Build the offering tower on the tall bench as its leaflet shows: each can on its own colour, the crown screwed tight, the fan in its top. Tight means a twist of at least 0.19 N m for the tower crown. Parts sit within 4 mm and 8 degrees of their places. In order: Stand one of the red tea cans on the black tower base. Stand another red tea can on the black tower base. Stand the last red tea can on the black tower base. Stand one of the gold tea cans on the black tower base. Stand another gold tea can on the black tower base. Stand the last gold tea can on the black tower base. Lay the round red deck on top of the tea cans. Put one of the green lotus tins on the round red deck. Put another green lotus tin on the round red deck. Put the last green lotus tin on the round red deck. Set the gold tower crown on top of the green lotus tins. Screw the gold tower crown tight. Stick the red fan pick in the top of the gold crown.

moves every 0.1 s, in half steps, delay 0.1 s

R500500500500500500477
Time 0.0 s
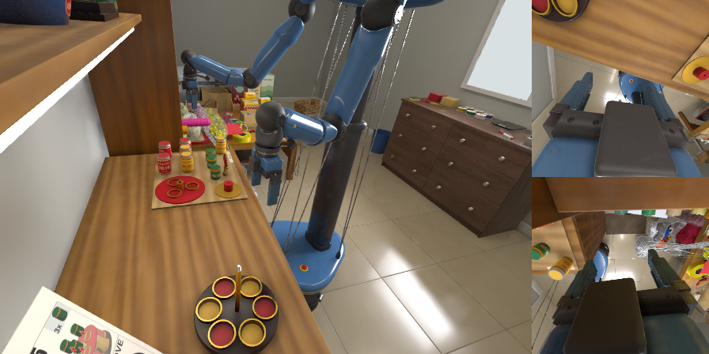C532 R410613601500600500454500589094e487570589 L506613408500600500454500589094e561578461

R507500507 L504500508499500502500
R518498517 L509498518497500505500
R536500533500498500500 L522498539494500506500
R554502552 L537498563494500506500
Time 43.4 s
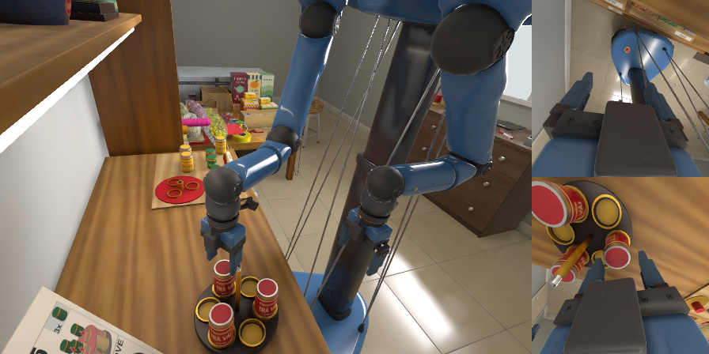C532 R483632361500600500417500555062e518581432 L569631369500600500455500589094e640573405

R464488591
R460494601500496500500
R459496602
R460498601503496499500
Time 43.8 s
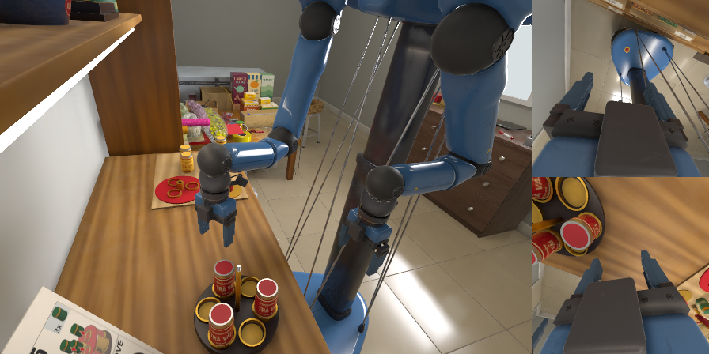C532 R475630381500600499415500553071e519587445 L568631369500600500455500589094e640573405

R459500600503496499500
R459500600502496501500
R458500601500496500500
R459502602
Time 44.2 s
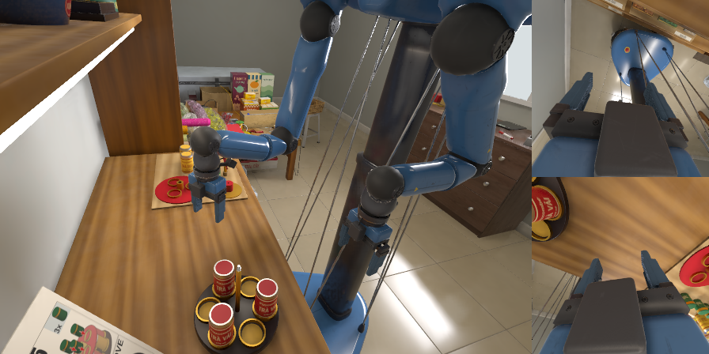C532 R466629403500600499414500550071e521590456 L568631369500600500455500589094e640573405

R458502601502496501500
R458500601
R458500601502496501500
R458502601
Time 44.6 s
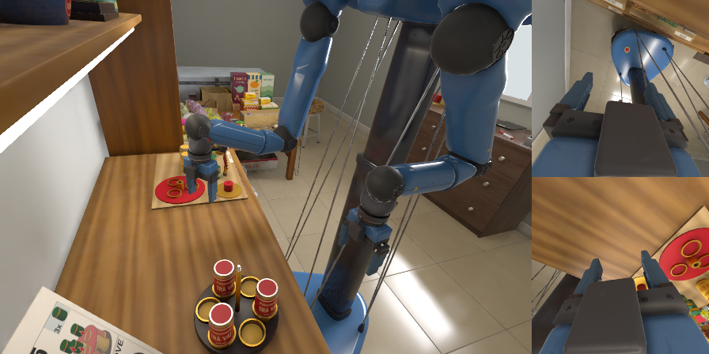C532 R457629426500600499412501548071e523592465 L568631369500600500455500589094e640573405

R458502601503496499500
R458502601
R456502600502496501500
R456502600
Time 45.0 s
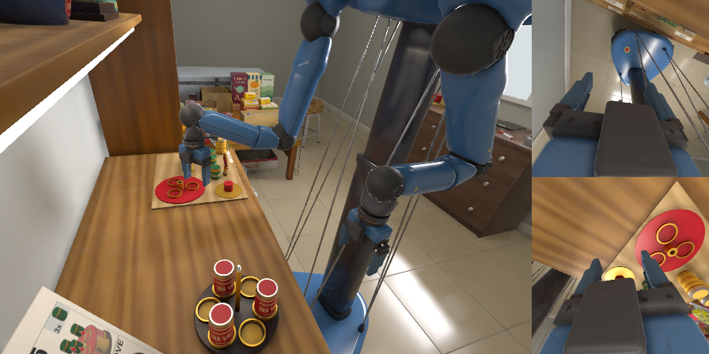C532 R448630448501600499411501546071e522592469 L568631369500600500455500589094e640573405

R458500601502496501500
R458500601
R458502601502496501500
R456504600
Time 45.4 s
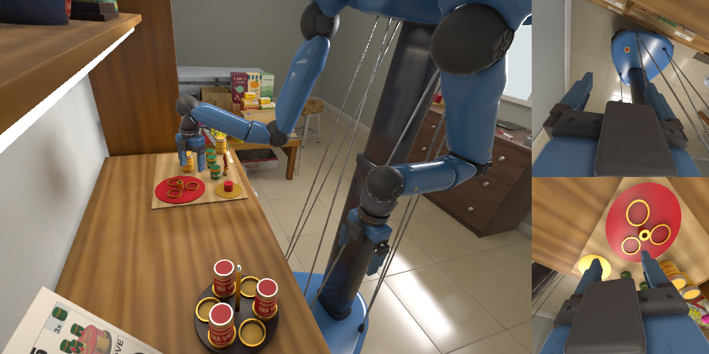C532 R439630470500600499410501543071e517591473 L568631369500600500455500589094e640573405

R458504601502496501500
R458502601
R461502596502496501500
R464504589
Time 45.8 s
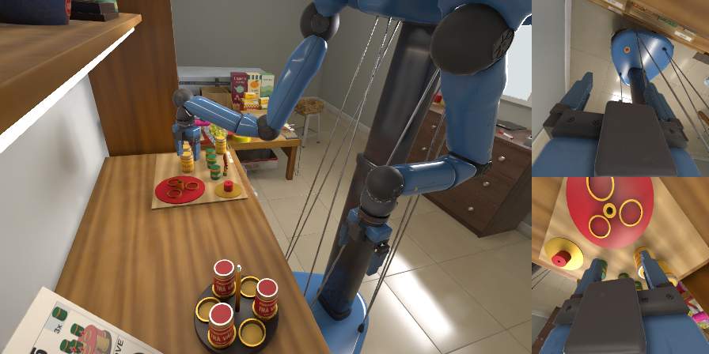C532 R430630492500600499409500541071e508589479 L568631369500600500455500589094e640573405

R470506571503496499500
R479506553
R488508533500498500500
R494510517500498500500
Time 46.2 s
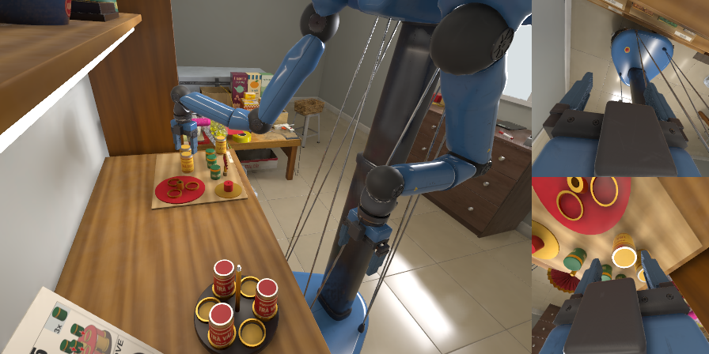C532 R424632506501600500408500538071e501585485 L568631369500600500455500589094e640573405

R496506507
hold
hold
R501514498
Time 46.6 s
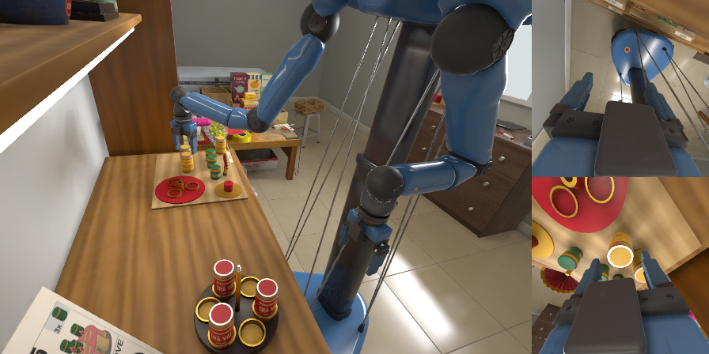C532 R423633507501600500407500537071e499584486 L568631369500600500455500589094e640573405

R501530498
R502540501
R500542500
R500534500
